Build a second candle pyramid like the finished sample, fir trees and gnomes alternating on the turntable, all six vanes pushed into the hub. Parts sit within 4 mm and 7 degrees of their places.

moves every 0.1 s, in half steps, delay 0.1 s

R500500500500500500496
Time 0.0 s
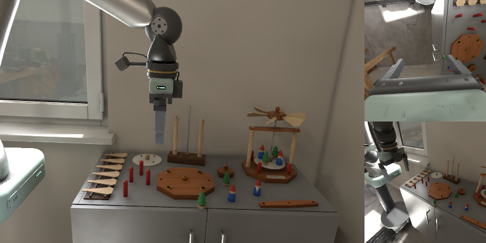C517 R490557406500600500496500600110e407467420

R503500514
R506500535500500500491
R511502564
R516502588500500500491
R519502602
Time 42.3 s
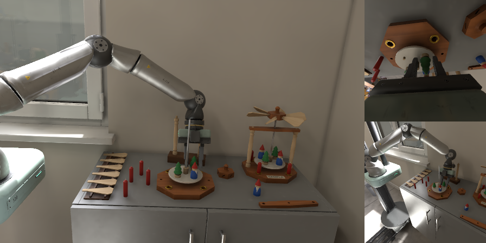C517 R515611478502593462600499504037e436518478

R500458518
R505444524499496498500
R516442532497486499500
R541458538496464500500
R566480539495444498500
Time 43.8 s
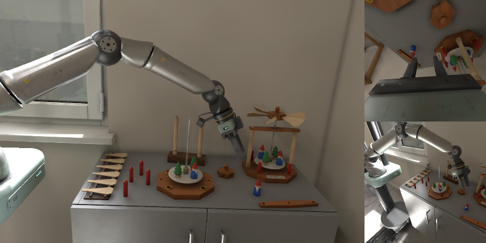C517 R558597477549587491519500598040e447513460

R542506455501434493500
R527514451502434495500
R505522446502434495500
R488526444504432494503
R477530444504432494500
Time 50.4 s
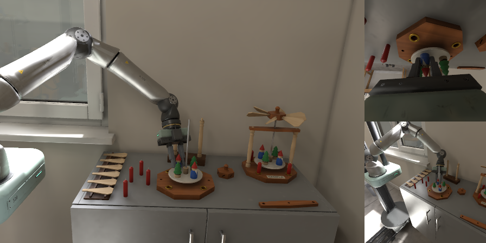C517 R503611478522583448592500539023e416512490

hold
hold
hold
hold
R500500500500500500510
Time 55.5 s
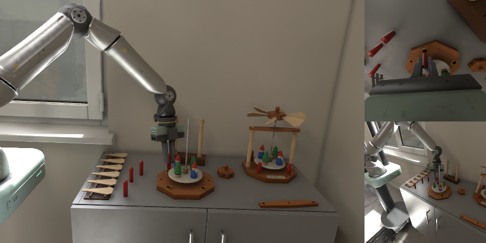C517 R494611486511598483585500553013e421497474

hold
hold
hold
R499504498
R499508498499500498500
R500512500
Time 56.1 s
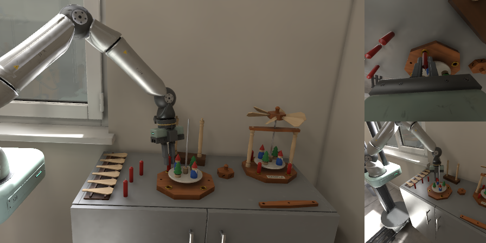C517 R494613485511598483585500553013e422497474

R501512502
R500512500
R500510500
R500512500
R500512500
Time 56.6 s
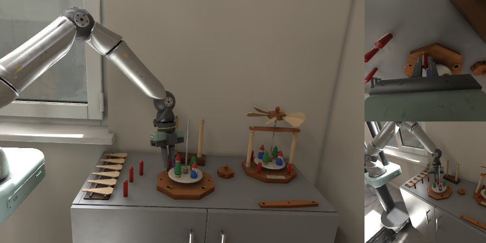C517 R494616486512598482585500553013e422499476

R500508500
hold
hold
R500500500
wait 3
R500500500500500500510
hold
hold
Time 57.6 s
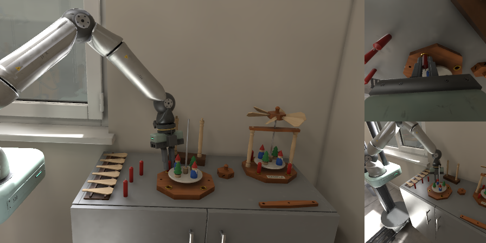C517 R494617486512598482585500553017e423500476

hold
R500498500
R497482504
R496460506501498502500
R495438507504488503503
R487428504507476505507
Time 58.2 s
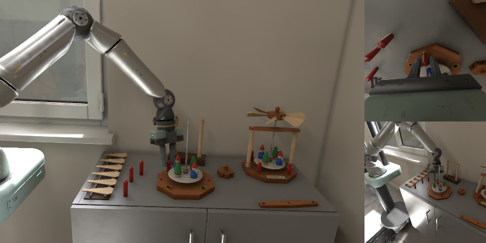C517 R494613486511598483584500554023e421497475

R452450501511462513500
R416484501514452515504
R400504500514448515500
R403514498511452514500
R437526499508470512500
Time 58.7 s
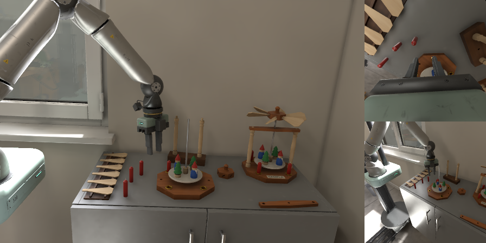C517 R478603487505600496558500581034e415482461

R476534501503488505500
R496526500
hold
hold
hold
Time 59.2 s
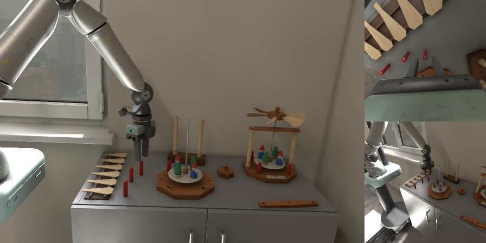C517 R469609487501600500546500589034e416482459

R500520500
R500540500
R500544500
R500536500
R500524500
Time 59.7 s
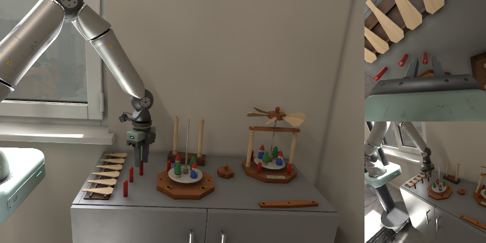C517 R469615487500600500546500589034e420485461

R500512500500500500466
R500502500
hold
hold
R500496500
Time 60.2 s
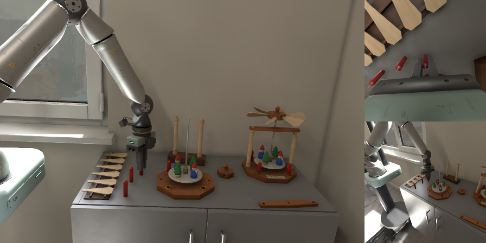C517 R469619487500600500546500589013e421487462

R500484500
R505472496500498500500
R520466477500484500500
R539468457501466502500
R554474442501454502500
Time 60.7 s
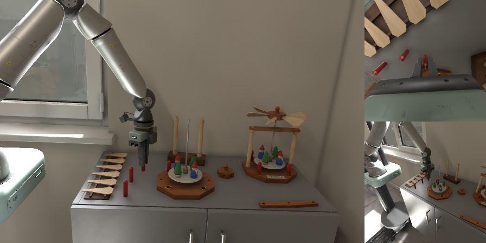C517 R472613483500600500538500592013e420484459

R561482433500448500500
R565486428500444500500
R564488426500444500500
R562494432500446500500
R553504441499452498500
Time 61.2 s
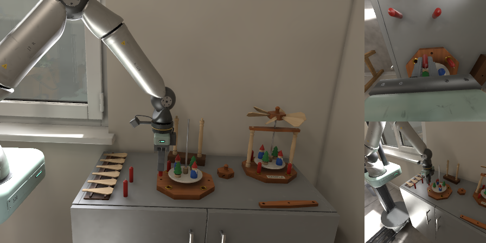C517 R489608464500600500488500599013e429484444

R532518465499472498500
R510528488
R503520501500498500500
R501506502
hold
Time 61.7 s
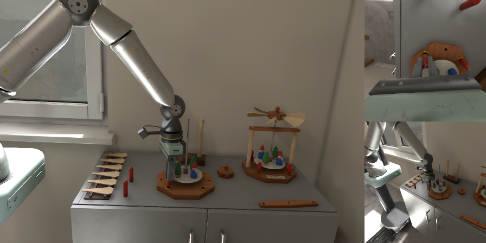C517 R496612458500600500470500595013e436488438

hold
hold
R500504500
R500506500
R500508500
R500510500
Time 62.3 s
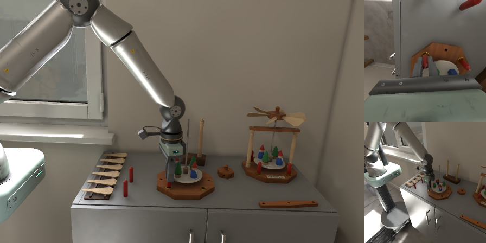C517 R495613458500600500470500596013e437488438

R500512500
R500512500
R500512500
R500510500
R500508500
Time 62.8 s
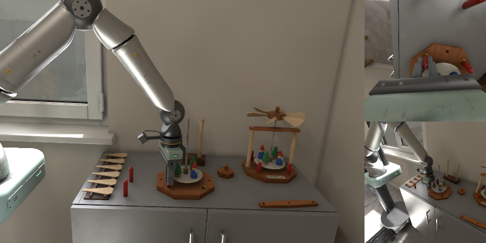C517 R495616458500600500471500596013e438490439

R500506500
hold
hold
R500500500500500500510
hold
hold
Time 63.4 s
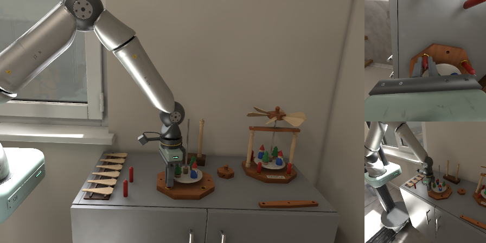C517 R495617458500600500470500596020e439491439

hold
R500494500
R500478500
R490462498
R466460494500500500503
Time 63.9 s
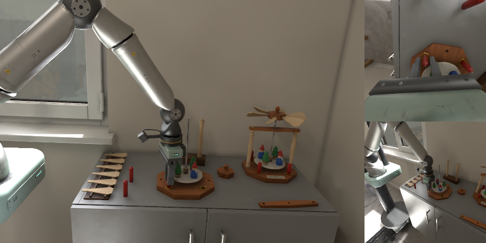C517 R495614458500600500471500596023e438489439

R437470490500500500505
R414484493
R405492506500500500503
R411488532
R425484557499500503503
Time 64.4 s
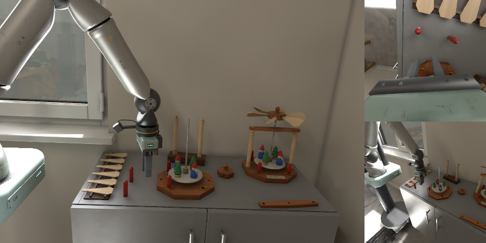C517 R475608458501600500471500596031e425479437

R440482574
R456490570500500500500
R475512541
R491526513
R499520503
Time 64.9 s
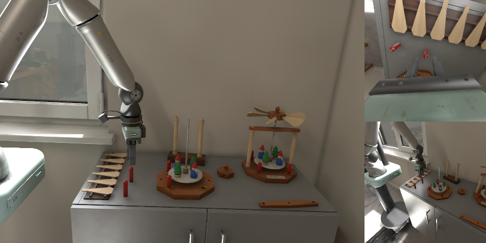C517 R463607473500600500471500596034e416475444

hold
hold
R500520500
R500540500
R500544500
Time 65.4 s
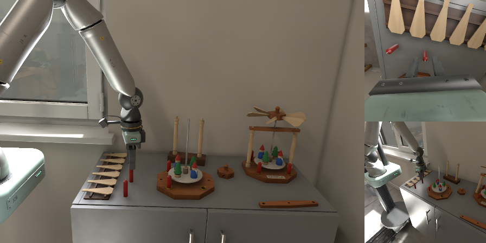C517 R462612473500600500471500596034e419477446

R500536500
R500522500
R500510500
hold
R500502500
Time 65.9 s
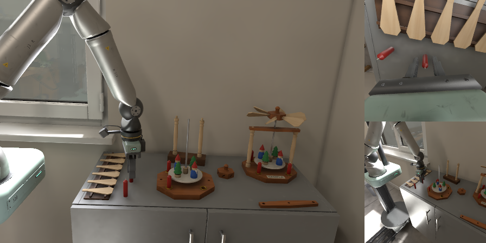C517 R462619473500600500471500596034e424482449

R500500500500500500466
R500500500
hold
hold
R500498500
R500482500
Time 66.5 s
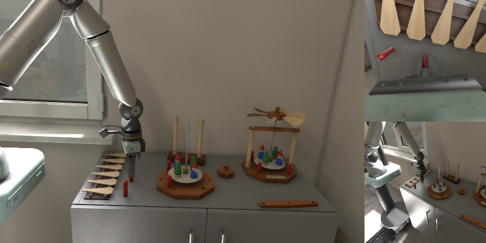C517 R462619473500600500471500596013e424482449

R501464506
R504454536
R510454566
R527460583
R547468582
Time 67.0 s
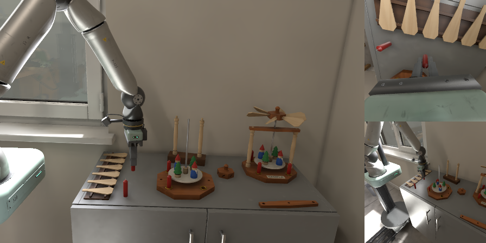C517 R463609481500600500471500596013e419479449

R574482564
R594494543
R605500529
R608500525
R607500523
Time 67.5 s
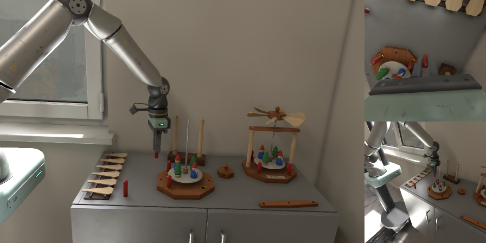C517 R485605497500600500471500596013e428489456

R607502519
R602502499
R598504472
R582510444
R560518431
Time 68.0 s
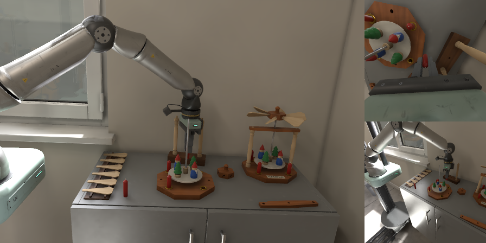C517 R513605498500600500471500596013e444506457

R532530451
R513536480
R501526497
hold
hold
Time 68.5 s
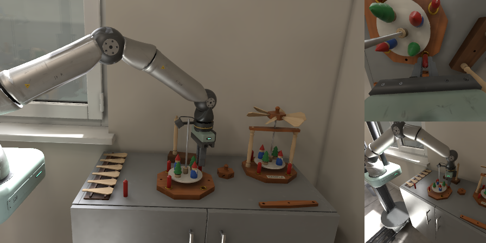C517 R522612487500600500471500596013e449512453

hold
hold
R501502502
R503506501
R502510499
R500512500
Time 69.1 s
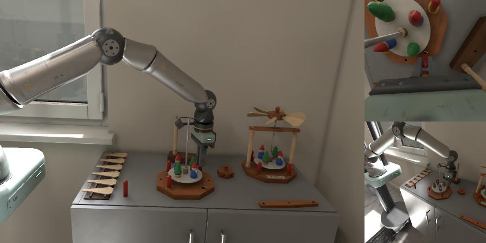C517 R522613488500600500471500596013e450512453

R500512500
R500512500
R500510500
R500512500
R500510500
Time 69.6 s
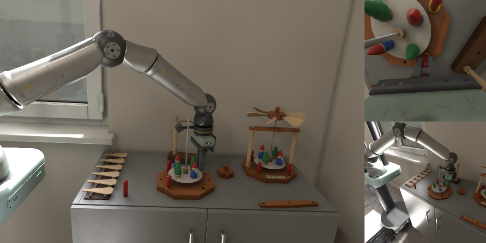C517 R522616487500600500471500596013e450514453

hold
hold
R500500500
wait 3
R500500500500500500510
hold
hold
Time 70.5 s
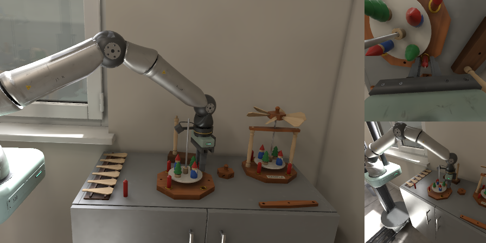C517 R522617487500600500471500596023e451514453

hold
R500498500
R500482500
R500462500
R500434500
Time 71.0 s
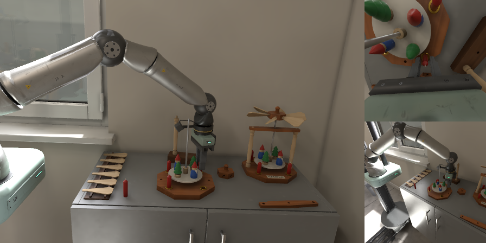C517 R522614487500600500471500596023e450513453

R500414500500502500500
R500402500500504500500
R500398500500504500503
R500394500500504500500
R500394500501506502500
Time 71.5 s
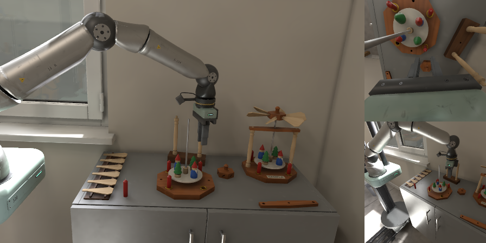C517 R522589487501600500473500596026e445503451

R500396500499506503500
R500396500498504501500
R497394499500504500500
R491400495500506500503
R470424479500508500500
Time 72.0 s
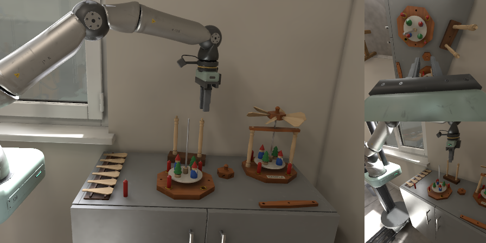C517 R522559487500600500478500598027e440496449

R446454466500508500500
R432500455500508500500
R432546455500508500500
R432566455501506502500
R432568457501504502503
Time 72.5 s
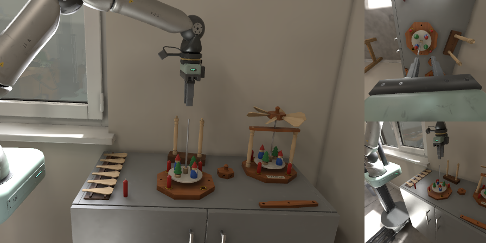C517 R506558477500600500485500599029e426481442

R432570457498504501500
R431570458498506501500
R432570460
R433570459500504500500
R435570458500506500500
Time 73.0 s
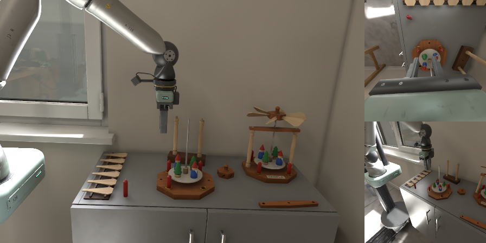C517 R487577465500600500490500599032e415473436

R432570457
R432570457500504500500
R433570459500506500503
R439570461
R445568465499504503500
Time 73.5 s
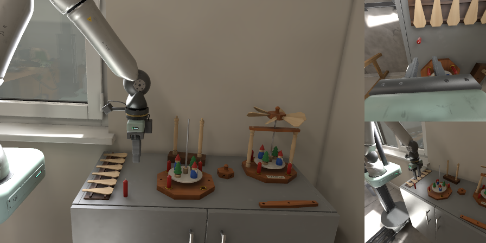C517 R468597454500600500495500600035e411470433

R465558479
R488544493500502500500
R497524499
hold
hold
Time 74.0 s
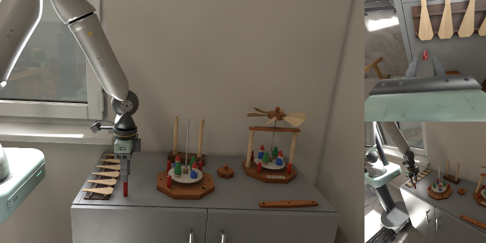C517 R462609450500600500496500600035e417473434

hold
hold
R502520499
R502540499
R500546500
R498538501
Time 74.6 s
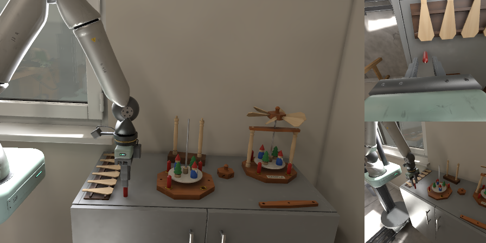C517 R462614450500600500496500600035e420476436

R500522500
R500508500
R500502500
hold
R500500500500500500465
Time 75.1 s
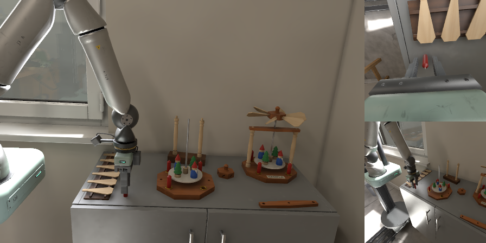C517 R462619450500600500496500600035e425479437

hold
hold
hold
R500498500
R502482499
R507466496
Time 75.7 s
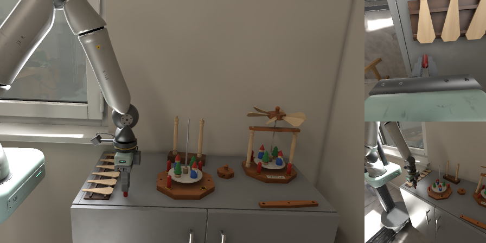C517 R462618450500600500496500600013e424478437

R534462488500504500500
R565466477500508500500
R587472469500510500500
R594476465500510500500
R601482475500510500500
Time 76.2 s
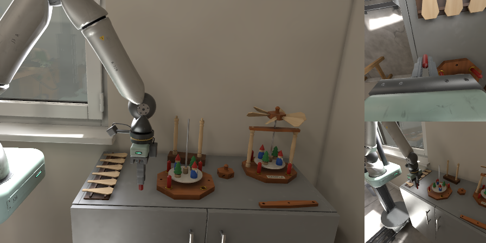C517 R477609444500600500502500600013e424477433

R606484489499512498500
R605488509499514498500
R601494529500512500500
R594500547500512500500
R587504560499512498500
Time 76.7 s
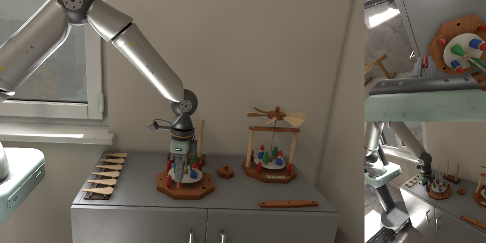C517 R506605446499600500514500599013e436487434

R582508563501510497500
R573516558501508497500
R546528535499506498500
R516534514
R504522503
